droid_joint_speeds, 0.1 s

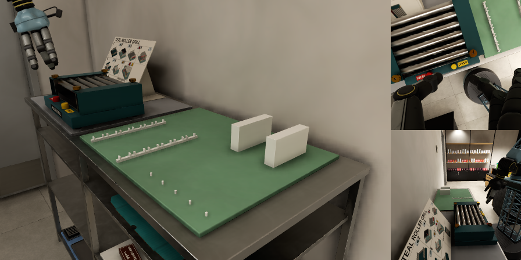R joints -62 28 -50 127 15 26 137, 582 117 236, 20 -20 -96, -68 -73 1, 59, tips 0 -42 176, 30 125 157, 0 40 178, -30 125 157. Torso joints 671. Base. Camera -88 -853 384, 81 47 -36, 50 -86 0

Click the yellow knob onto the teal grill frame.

done
